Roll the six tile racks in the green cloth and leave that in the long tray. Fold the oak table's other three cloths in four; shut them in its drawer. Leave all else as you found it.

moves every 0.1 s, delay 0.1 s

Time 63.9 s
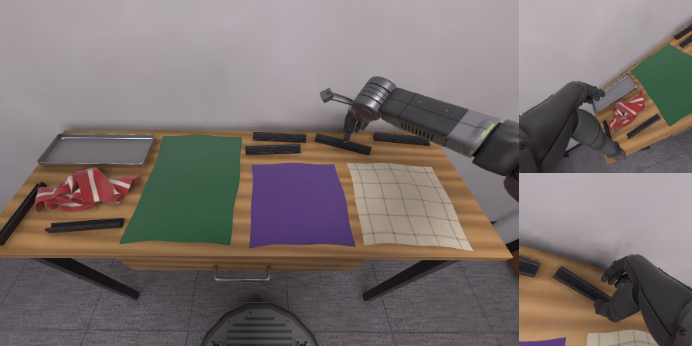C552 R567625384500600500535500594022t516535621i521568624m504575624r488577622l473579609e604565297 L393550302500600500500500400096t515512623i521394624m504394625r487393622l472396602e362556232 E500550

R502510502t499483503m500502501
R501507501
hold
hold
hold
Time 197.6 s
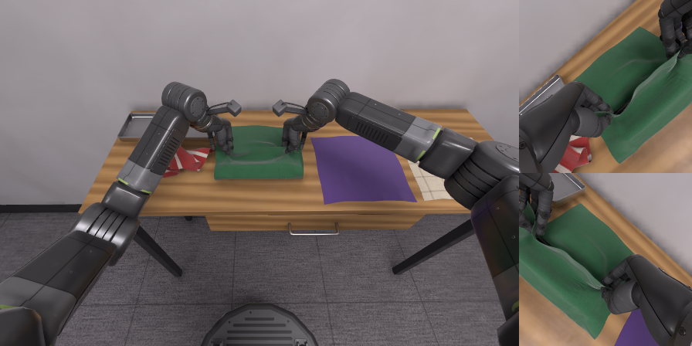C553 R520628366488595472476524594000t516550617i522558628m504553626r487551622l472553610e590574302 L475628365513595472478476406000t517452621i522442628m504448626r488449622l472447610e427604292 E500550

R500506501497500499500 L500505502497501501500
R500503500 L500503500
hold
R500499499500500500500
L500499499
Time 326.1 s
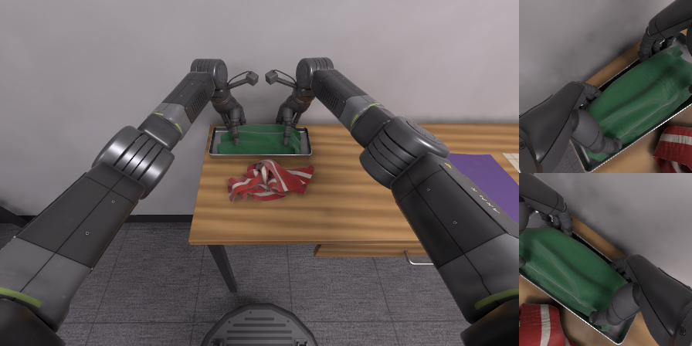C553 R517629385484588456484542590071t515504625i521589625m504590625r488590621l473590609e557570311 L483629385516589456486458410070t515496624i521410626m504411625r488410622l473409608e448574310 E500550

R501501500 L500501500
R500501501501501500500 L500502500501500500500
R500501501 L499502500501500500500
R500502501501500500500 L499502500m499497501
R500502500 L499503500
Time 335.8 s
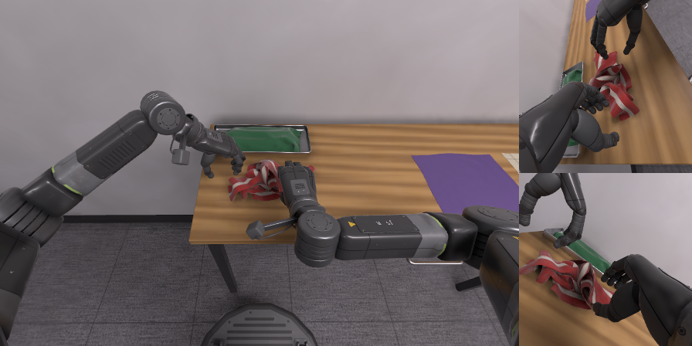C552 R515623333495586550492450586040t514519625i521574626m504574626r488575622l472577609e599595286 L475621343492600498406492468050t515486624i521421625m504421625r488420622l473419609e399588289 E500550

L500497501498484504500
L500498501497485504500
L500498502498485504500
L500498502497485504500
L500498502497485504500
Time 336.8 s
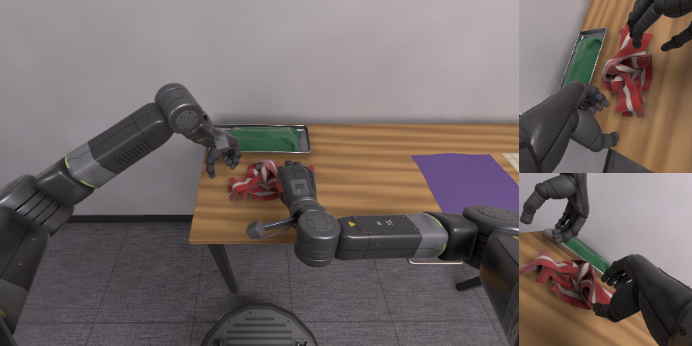C552 R515623333495586550492450586040t514519625i521574626m504574626r488575622l472577609e599595286 L474620345484597482435476428050t515486624i521421625m504421625r488420622l473419609e403586294 E500550

L502501502495484504500
L502502502493483504500
L503502503493483503500
L503503503492482503500
L504504503491481503500
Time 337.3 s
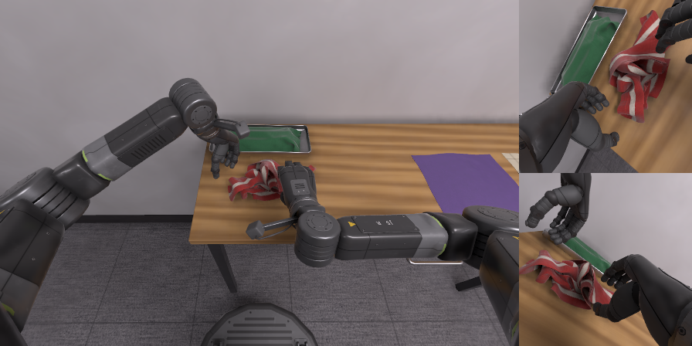C552 R515623333495586550492450586040t514519625i521574626m504574626r488575622l472577609e599595286 L475621346485593468458464417050t515486624i521421625m504421625r488420622l473419609e409585297 E500550

L504504502491481503500
L504505502491482503500
L503505502491483503500
L503506503492484502500
L503505502493486502500
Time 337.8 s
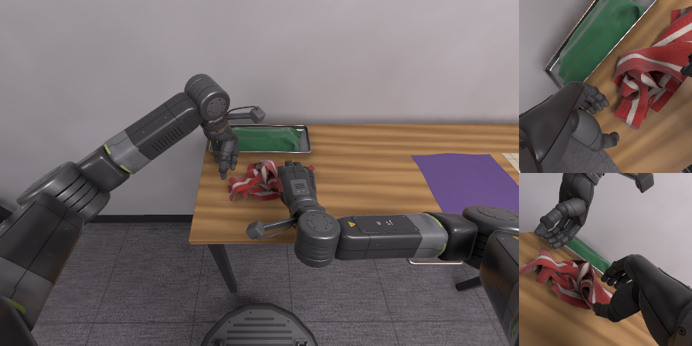C552 R515623333495586550492450586040t514519625i521574626m504574626r488575622l472577609e599595286 L478624347494586449488449415050t515486624i521421625m504421625r488420622l473419609e418586301 E500550

L503505501494489502500
L502505500496492501500
L501505500497495500500
L500505498
L500505496
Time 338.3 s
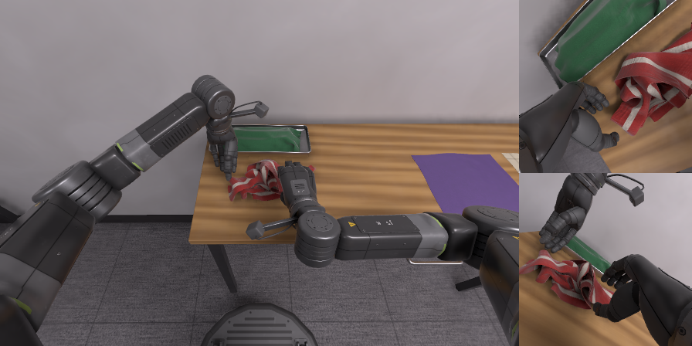C552 R515623333495586550492450586040t514519625i521574626m504574626r488575622l472577609e599595286 L479627347500582442500442418050t515486624i521421625m504421625r488420622l473419609e421587302 E500550

L500505494
L499505492
L499503491
L499502491
L500501492
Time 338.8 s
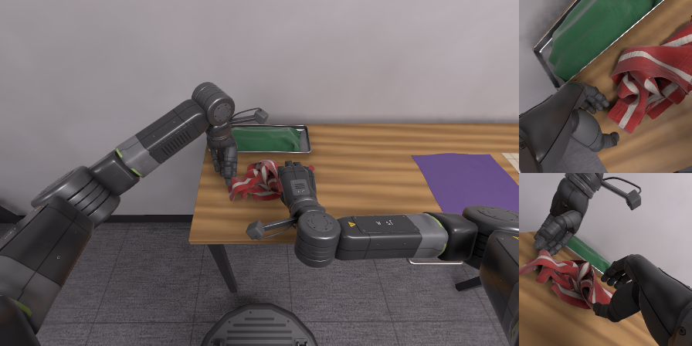C552 R515623333495586550492450586040t514519625i521574626m504574626r488575622l472577609e599595286 L479629344500582443500443418050t515486624i521421625m504421625r488420622l473419609e419589300 E500550

L500500492
L500499492
L500499492
L500500492
L499500493
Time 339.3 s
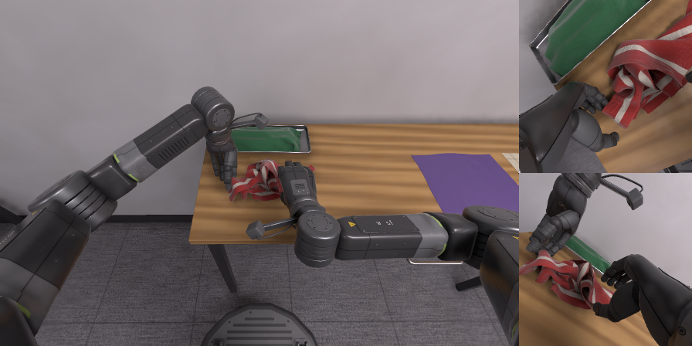C552 R515623333495586550492450586040t514519625i521574626m504574626r488575622l472577609e599595286 L479630340500582442500442418050t515486624i521421625m504421625r488420622l473419609e418590299 E500550

L499499494e496498499
L500498495
hold
L500499498
hold
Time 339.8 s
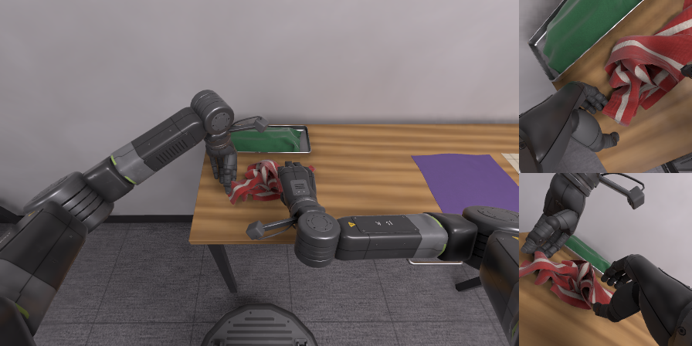C552 R515623333495586550492450586040t514519625i521574626m504574626r488575622l472577609e599595286 L479630339500582442500442418050t515486624i521421625m504421625r488420622l473419609e417590299 E500550

hold
Lt500494500i500505500m500505500r500505500l500504500
L500498500
Li500505500m500505500r500505500l500504500
L499497501t500496500i500505500m500505500r500505500l500504500
Lt500497500i500505500m500505500r500505500l500504500
L499497501t500497500i500505500m500505500r500505500l500504500
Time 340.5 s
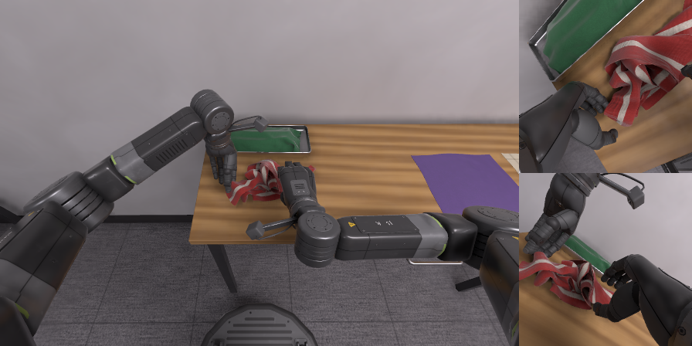C552 R515623333495586550492450586040t514519625i521574626m504574626r488575622l472577609e599595286 L479630339500582442500442418036t515479624i521428625m504428625r488428622l473424609e417590299 E500550

Lt500497500i500505500m500505500r500505500l500504500
L499497500t500496500i500505500m500505500r500505500l500504500
L499499501t500496500i500505500m500505500r500505500l500504500
Lt500496500i500505500m500505500r500505500l500505500
L500501502t500496500i500505500m500505500r500505500l500505500
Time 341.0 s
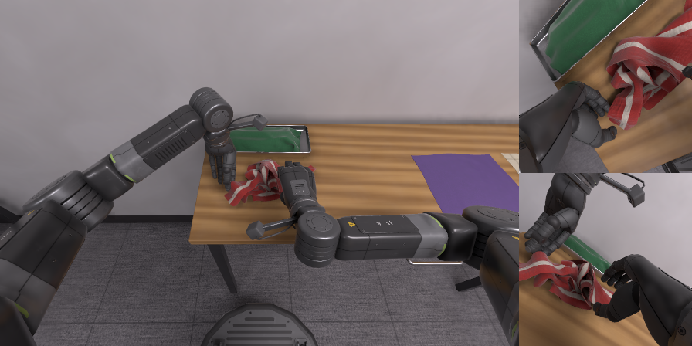C552 R515623333495586550492450586040t514519625i521574626m504574626r488575622l472577609e599595286 L478629340500582442500442418023t515474624i521436625m504436625r488435622l473431609e417589299 E500550

L501500502t500496500i500505500m500505500r500505500l500505500
L500500502t500496500i500506500m500505500r500505500l500506500
L500500502t500496500i500506500m500505500r500505500l500506500
L500501502t500496500i500506500m500505500r500506500l500506500
L500501502t500495500i500506500m500505500r500506500l500506500
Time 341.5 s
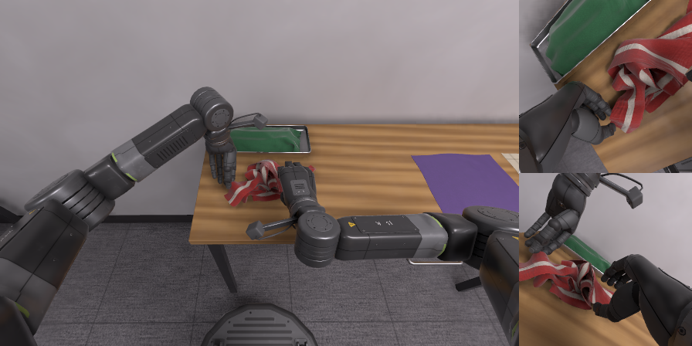C552 R515623333495586550492450586040t514519625i521574626m504574626r488575622l472577609e599595286 L478630341500582442500442418009t515468624i521444626m504444625r488443622l472440610e418589300 E500550

L500500502t500495500i500506499m500505500r500506500l500506500
L500500502t499495500i500507498m500505500r500506500l500506500
Lt499495500m500505500l500506500
Lt500494500m500504500r500503499
Lt500493500
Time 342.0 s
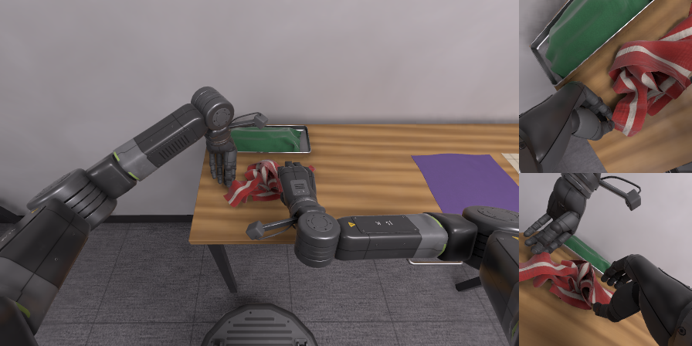C552 R515623333495586550492450586040t514519625i521574626m504574626r488575622l472577609e599595286 L479630342500582442500442418000t514463625i521450625m504451626r488452622l472449610e418589300 E500550

Lt501492499
Lt501491499
Lt502490497m500503499
Lt503480492i499510496m501506497
Lt504468486i498518492m501509495
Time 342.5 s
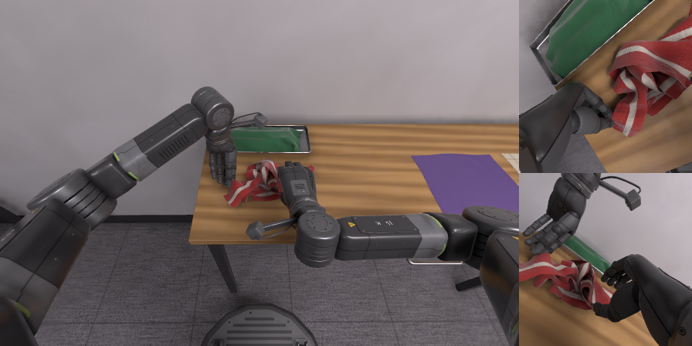C552 R515623333495586550492450586040t514519625i521574626m504574626r488575622l472577609e599595286 L479630342500582442500442418000t514459626i522449626m504452626r488453621l472451610e418589300 E500550

Lt504467486i497519492
L499498499t504471487
L499496499501500500500
L499493499503500500500t506472487i497517492
L500490499504500501500
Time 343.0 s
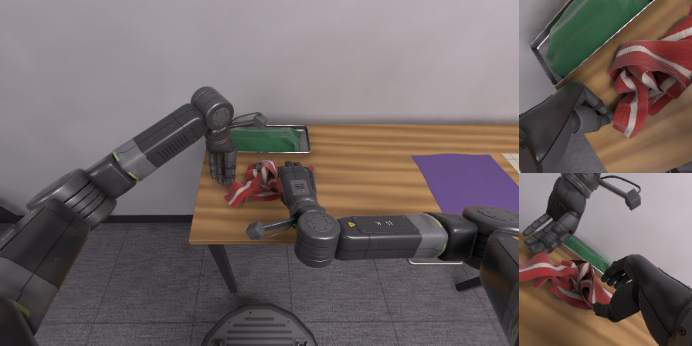C552 R515623333495586550492450586040t514519625i521574626m504574626r488575622l472577609e599595286 L478630342500582443500443418000t513453624i522451625m502452626r488453621l472451610e418589300 E500550

L500487499505500501500
L499486498506500500500
L498485498507499500500
L498484498507500500500
L497483499507500500500
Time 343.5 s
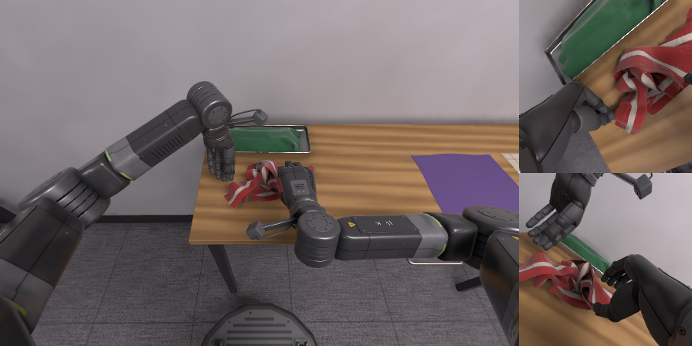C552 R515623333495586550492450586040t514519625i521574626m504574626r488575622l472577609e599595286 L478624342500587451501451413000t513452624i523451625m502452626r488453621l472451610e415587299 E500550

L497482499508500500500
L495481499510500500500t502505501i498499500m502498499r500496500l500498500
L493480499511500500500t501506500i499498500m501497499l500497500
L491479499512500500500
L490478499512500500500t501502499
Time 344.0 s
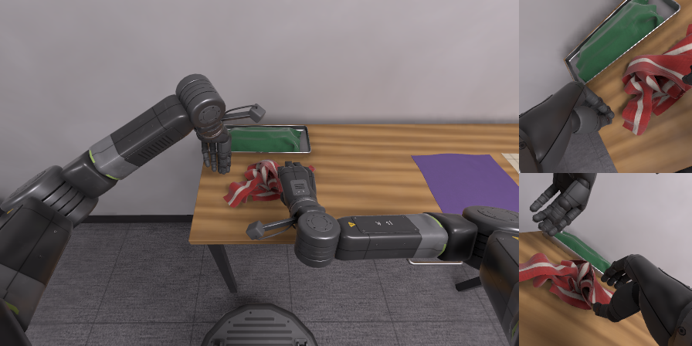C552 R515623333495586550492450586040t514519625i521574626m504574626r488575622l472577609e599595286 L476617343500593463500463407000t514455624i522448626m504450626r488450621l472449610e411586299 E500550

L489477500513500500500t501498499i500503499m500501500
L487477500514500500500m500501500
L488478500514500500500
L490481500511500500500
L494487500507500500500
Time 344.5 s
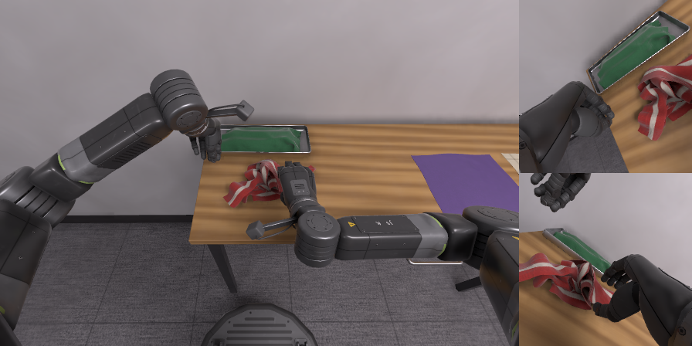C552 R515623333495586550492450586040t514519625i521574626m504574626r488575622l472577609e599595286 L470606344500599487501487401000t514456623i522449626m503450625r488449621l472448610e402582295 E500550

Li500502500
L499498499
L500499499t500498499
Lt500499499i500501499
Lt500500499m500499500
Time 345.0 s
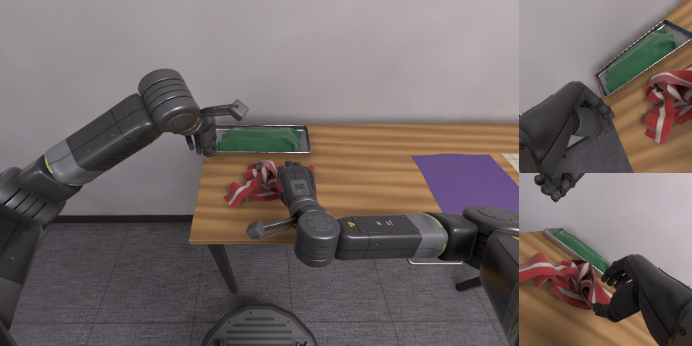C552 R515623333495586550492450586040t514519625i521574626m504574626r488575622l472577609e599595286 L469604344500600491501491400000t513456623i523449626m503450625r488449621l472448610e401582295 E500550

Lm500499500
L500499499501500500500t501498499m500501500
L500500499500500500500t501497499i501498501m500501500r500499501l500499500
L501502499498498500500t501506501i501490502m499493501r499492502l499493501
L503505500495495499500t501520501i501477502m500479502r499481501l499483501
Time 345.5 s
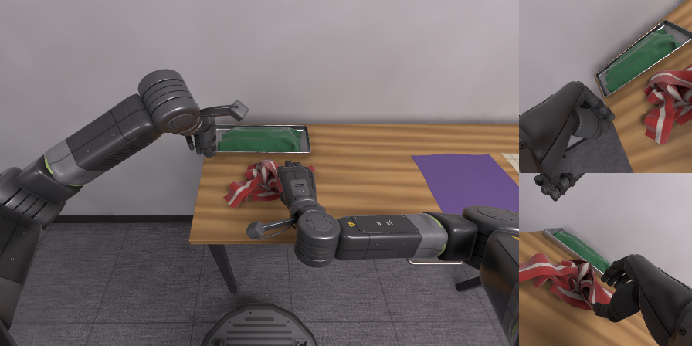C552 R515623333495586550492450586040t514519625i521574626m504574626r488575622l472577609e599595286 L469604344500600491501491400000t513458623i522451625m503450626r488449621l472447610e401582295 E500550

L506509501493491499500t500529501i500472501m500475500r500478500l500475500e511501507
L507513501491489499500t500523500i500478500m501483499r501480499l501482499e513501508
L508515500490488499500i499487498m501489498r501489499l501490499e512498509
L507515500490488499500t501504499r500494499l501494499e510494508
L507514500490488498500t501500500i499499499e508491508
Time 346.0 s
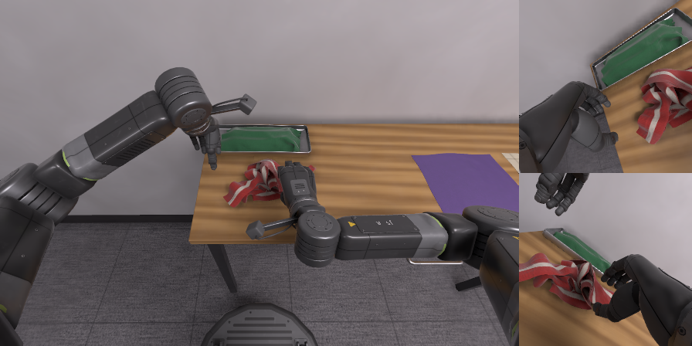C552 R515623333495586550492450586040t514519625i521574626m504574626r488575622l472577609e599595286 L472609344504597478516477404050t513487624i523421626m504422625r488422622l472421610e407582298 E500550

L506514500490489498500e507492507
L506515499491489498500e508499505
L506515500492489498500t501499500i499501499
L506514500492489497500
L506515499492489496500
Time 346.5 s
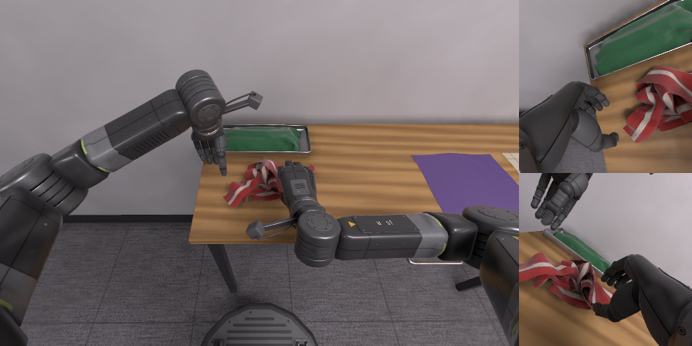C552 R515623333495586550492450586040t514519625i521574626m504574626r488575622l472577609e599595286 L475617344513593465532462413050t515486624i521421625m504420625r487420621l472418609e411581301 E500550

L506516499492488495500
L506517498492487495500
L506518498492487495500
L506518497493488496500
L506515497494490496500
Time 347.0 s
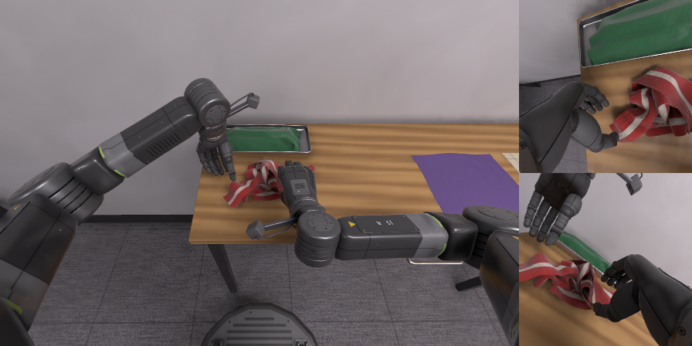C552 R515623333495586550492450586040t514519625i521574626m504574626r488575622l472577609e599595286 L479624344526586457544449426050t515486624i521421625m504420625r487420621l472418609e414586300 E500550

L506511495496493497500
L506507494498496498500
L506505493
L506502492
L505501491
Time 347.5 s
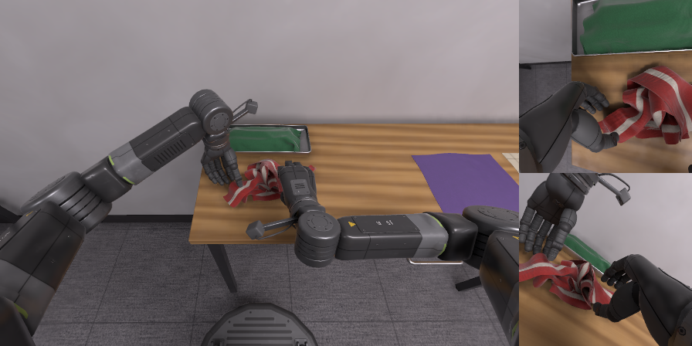C552 R515623333495586550492450586040t514519625i521574626m504574626r488575622l472577609e599595286 L482630341535582455549443434050t515486624i521421625m504420625r487420621l472418609e416590298 E500550

L505500491
L505500491
L505500492e500497501
L505499492e499494503
L505499493e498493503
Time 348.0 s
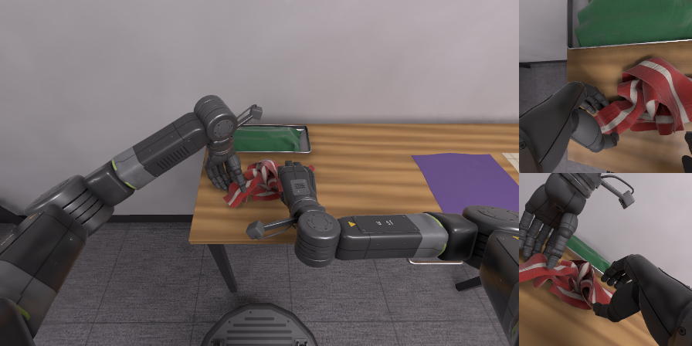C552 R515623333495586550492450586040t514519625i521574626m504574626r488575622l472577609e599595286 L485630338535582455549443434050t515486624i521421625m504420625r487420621l472418609e417591298 E500550

L505499492e499495503
L504499494
L503499495
L501499497
hold
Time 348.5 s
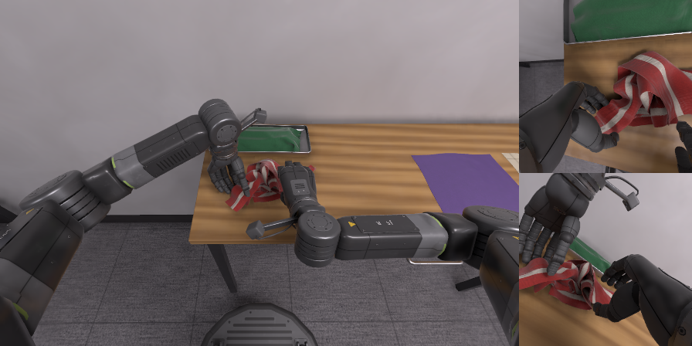C552 R515623333495586550492450586040t514519625i521574626m504574626r488575622l472577609e599595286 L487630335535582455549443434050t515486624i521421625m504420625r487420621l472418609e416589299 E500550

hold
Li500491500r500490500
Li500489500r500489500
Li500491500
Li500494500
Li500496500
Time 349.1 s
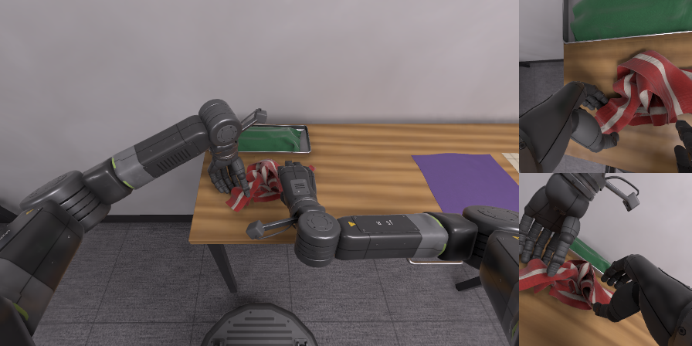C552 R515623333495586550492450586040t514519625i521574626m504574626r488575622l472577609e599595286 L487630335535582455549443434056t515486624i521410625m504420625r487409621l472418609e416589299 E500550

Li500496500
Li500497500
hold
Li500497500
Li499496500
hold
Li499494499
Li500492498
L500500499i501491498
L500500498i501490498
L501500497i502491498
L502500496
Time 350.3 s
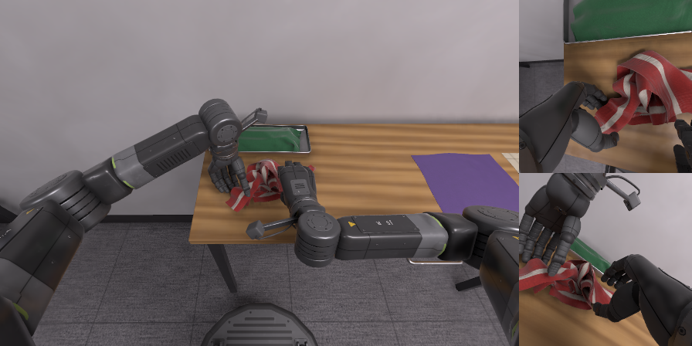C552 R515623333495586550492450586040t514519625i521574626m504574626r488575622l472577609e599595286 L487630335535582455549443434058t515486624i521405625m504420625r487409621l472418609e416589299 E500550

L503500495i502495499
L504499494499500500500i501498500
L504498494i501503501
L503498495i500507502e500496502
L502496497i499509502e498491504
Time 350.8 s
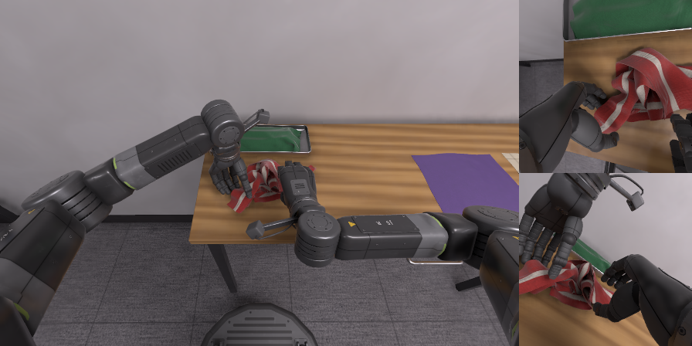C552 R515623333495586550492450586040t514519625i521574626m504574626r488575622l472577609e599595286 L488629333535582455550443434060t515486624i522401625m504420625r487409621l472418609e417589299 E500550

L500493498i499504500e497489505
L500493498i499500499e498491504
L500494499i500497499
hold
hold
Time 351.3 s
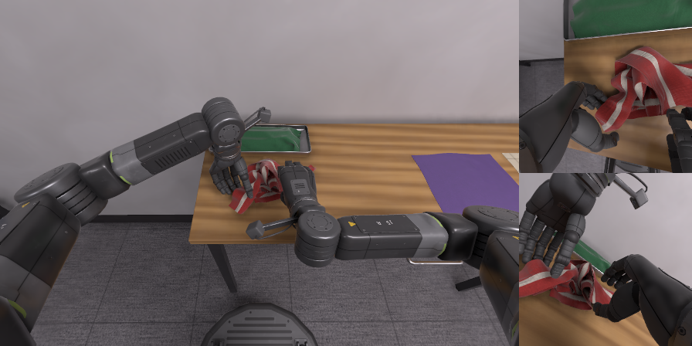C552 R515623333495586550492450586040t514519625i521574626m504574626r488575622l472577609e599595286 L489627332535582455549443434057t515486624i521406625m504420625r487409621l472418609e416586301 E500550

L500498499
hold
hold
L499500500t500498500i500504500m500503500r500503500l500502500
Lt500496500i500506500m500505500r500505500l500505500
L498501501i500506500r500506500
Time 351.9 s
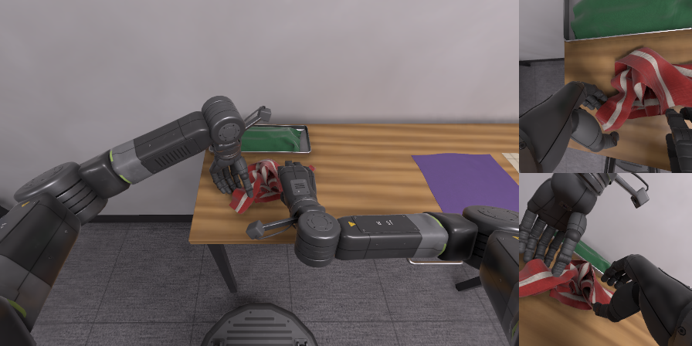C552 R515623333495586550492450586040t514519625i521574626m504574626r488575622l472577609e599595286 L489627333535582454549443434053t515484624i521409625m504423625r487412621l472420609e416586301 E500550

L498501501i500506500m500505500r500505500l500505500
L498501501t500497500i500506500m500505500r500505500l500505500
L498501500i500506500m500505500r500505500l500505500
L498501500i500506500m500505500r500505500l500505500
L498500501t500497500i500505500m500505500r500505500l500505500
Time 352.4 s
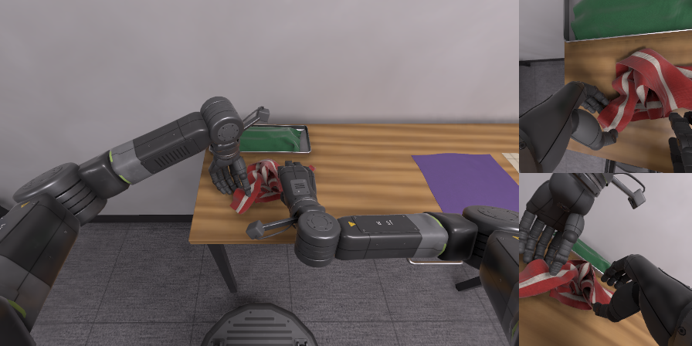C552 R515623333495586550492450586040t514519625i521574626m504574626r488575622l472577609e599595286 L488628333535582454549443434040t515480624i521419625m504430625r487420621l472428609e415586300 E500550

L499500501i500505500m500505500r500505500l500505500
L499500501t500497500i500505500m500505500r500505500l500505500
L499501501t500497500i500505500m500505500r500505500l500505500
L498501501i500505500m500505500r500505500l500505500
L498501501t500497500i500505500m500505500r500505500l500506500
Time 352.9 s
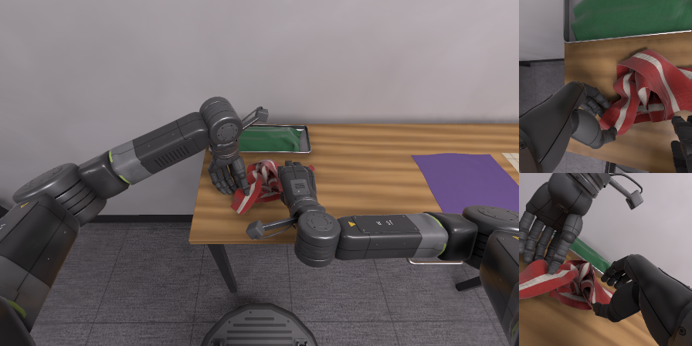C552 R515623333495586550492450586040t514519625i521574626m504574626r488575622l472577609e599595286 L487629334535582454549443434029t515476624i521426625m504438625r487428621l472436609e415586300 E500550

L498500500t500497500i500504500m500505500r500505500l500506500
L498500501t500497500i500504500m500505500r500505500l500506500
L498501501t500497500i500504500m500505500r500505500l501506500
L498501501t500496500i500504500m500505500r500505500l501506500
L499501500i500504500m500505500r500505500l500506500
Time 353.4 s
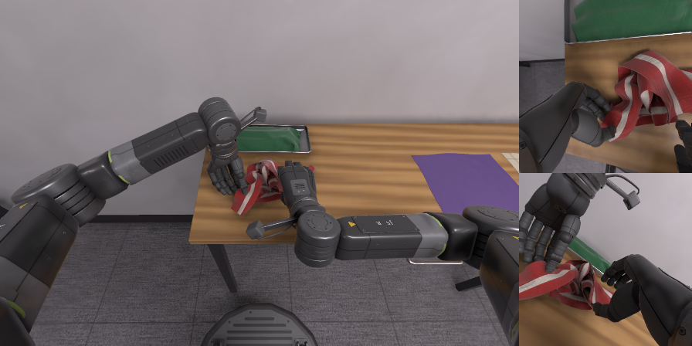C552 R515623333495586550492450586040t514519625i521574626m504574626r488575622l472577609e599595286 L486630335535582454549443434017t515472624i521433625m504446625r487436621l473446610e415586300 E500550

L499500500t500496500i500504500m500505500r500505500l500505500
Lt500496500i500505500m500506500r500505500
Lt500496500i500505500r500505500
Lt500496500i500505500r500505500
Lt500496500i500505500r500505500
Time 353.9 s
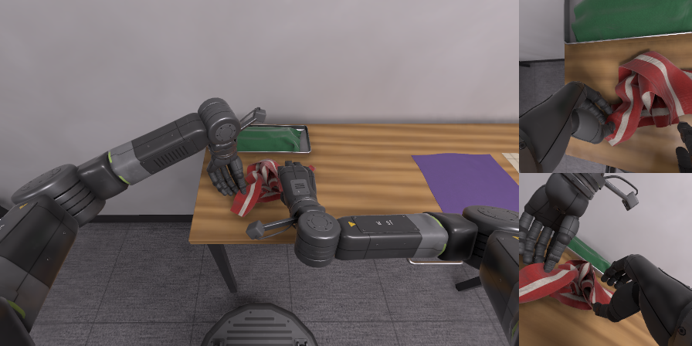C552 R515623333495586550492450586040t514519625i521574626m504574626r488575622l472577609e599595286 L486630336535582454549443434005t515467624i521439625m504453626r487443622l472451610e415586300 E500550

Lt499495500i500505500r500505500
Lt499495500i500505500r500505500
Lt500495500i500506500r500505500
Lt500494500i500506500r500505500
Lt500493500i500506499r500503500
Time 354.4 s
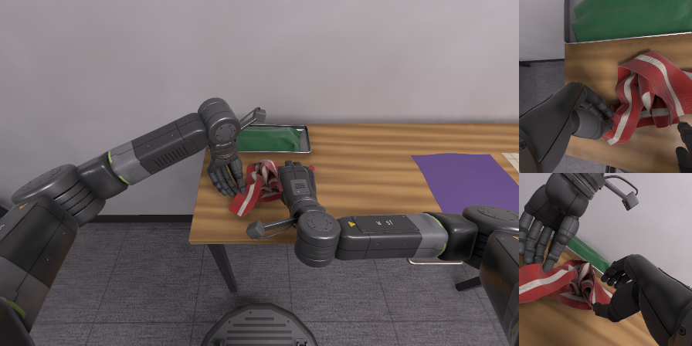C552 R515623333495586550492450586040t514519625i521574626m504574626r488575622l472577609e599595286 L486630336535582454549443434000t515462625i521447626m504452626r487452622l472451610e415586300 E500550

Lt500492499i500506498
Lt500494499i499504499
Lt501484494i499509497m501505497
Lt502474489i498514494m501508495
Lt503468484i498518492m501510494
hold
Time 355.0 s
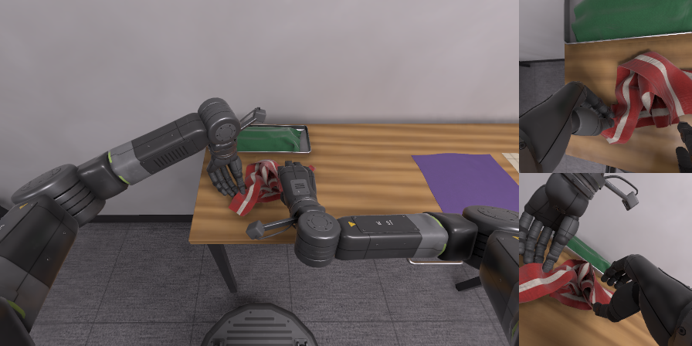C552 R515623333495586550492450586040t514519625i521574626m504574626r488575622l472577609e599595286 L486630336535582454549443434000t515460625i522449626m503452626r487453622l472451610e415586300 E500550

hold
hold
L500497499
L500495499501500501500
L500493499501501501500
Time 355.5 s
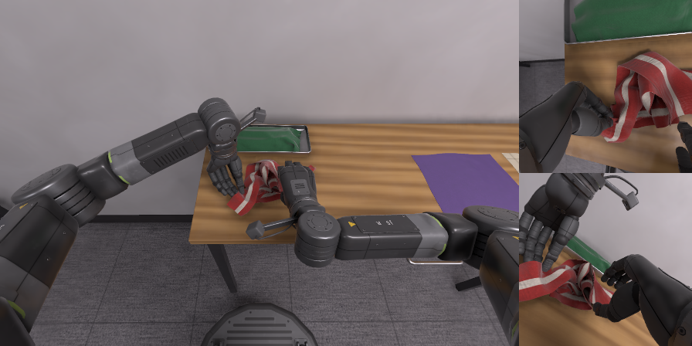C552 R515623333495586550492450586040t514519625i521574626m504574626r488575622l472577609e599595286 L486630335535582454549443434000t514458625i520448626m502452626r487453622l472451610e415586300 E500550

L499492499502502502500
L499490499503503502500
L498489499503503502500
L498488500503503502500
L497488500504504503500
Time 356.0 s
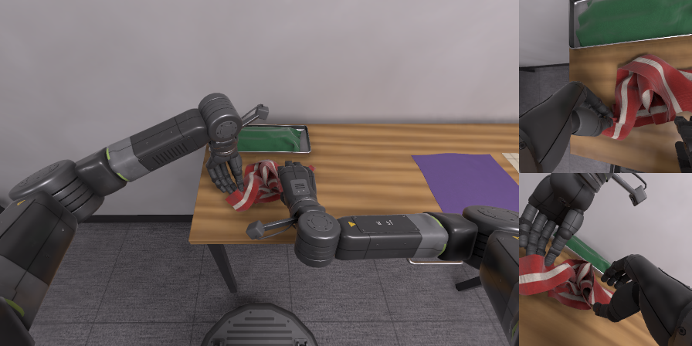C552 R515623333495586550492450586040t514519625i521574626m504574626r488575622l472577609e599595286 L486626335530585456548447431000t514458625i520448626m502452626r487453622l472451610e414584301 E500550

L496487501505505503500e495488503
L494487501506507503500e494484504
L492485502507508504500e491479504
L490485503508510504500e489481502
L489484505509512504500e489483501
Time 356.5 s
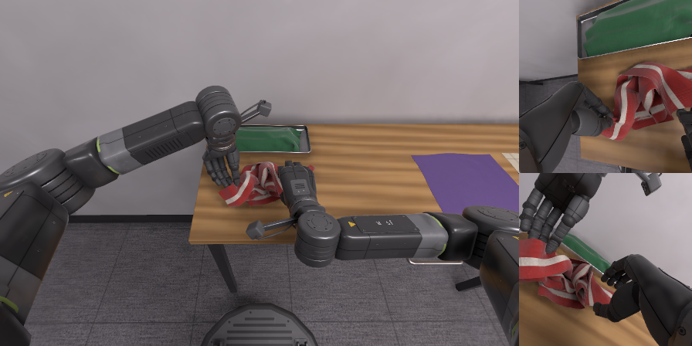C552 R515623333495586550492450586040t514519625i521574626m504574626r488575622l472577609e599595286 L483621337522589461544455422000t514458625i520448626m502452626r487453622l472451610e412578303 E500550

L487484506509513504500
L487484506509513504500
L487483505509513504500
L488484504509513503500
L489484504509512502500
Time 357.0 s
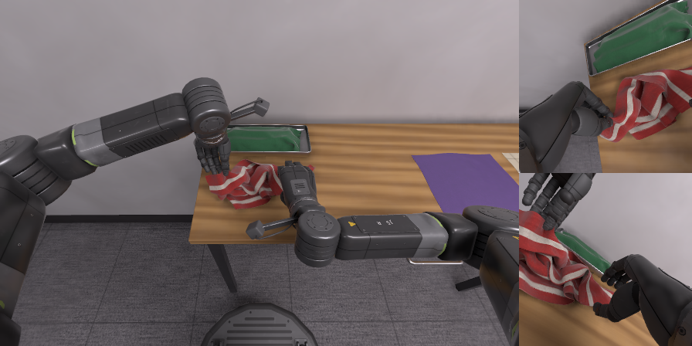C552 R515623333495586550492450586040t514519625i521574626m504574626r488575622l472577609e599595286 L476613340508596473528472408000t514458625i520448626m502452626r487453622l472451610e405570302 E500550

L490485504509511502500
L490484504508512502500
L491485504508512501500
L491485504508512500500
L492487502507510500500
